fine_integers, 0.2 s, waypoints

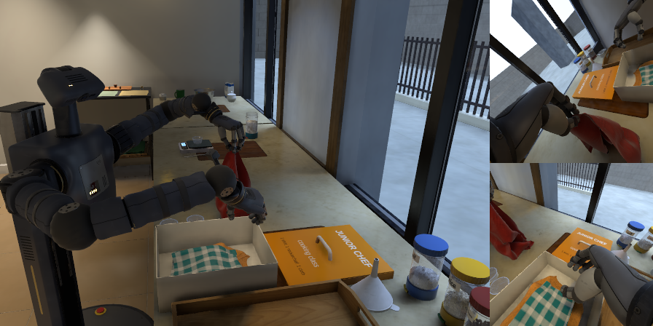R 616 -84 207, -30 40 -87, 80 60 0, 40, tips 15 19 124, 21 74 126, 4 75 126, -13 75 122, -28 77 109. L 515 267 271, 31 -12 -94, -88 35 -33, 0, tips 15 -33 123, 21 -46 124, 4 -45 124, -13 -47 122, -28 -48 110. Base. Camera 809 -985 707, -19 92 -35, 98 21 1
61649,-8393,20730,-11862,-23750,-3130,4032,1459,1921,12432,2113,7445,12564,425,7461,12578,-1279,7514,12186,-2767,7735,10930,51494,26696,27134,-16417,24169,-4070,0,1516,-3257,12338,2149,-4570,12399,384,-4470,12450,-1282,-4664,12171,-2776,-4843,10964,0,0,0

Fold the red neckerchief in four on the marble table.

61643,-8392,20730,-11864,-23751,-3131,4048,1467,1898,12433,2110,7452,12561,427,7469,12574,-1276,7527,12186,-2761,7754,10929,51877,26981,30042,-16528,23658,-4524,0,1604,-4333,12026,2016,-3906,12098,420,-4256,12335,-1282,-4658,12171,-2769,-4839,10964,-2,0,1
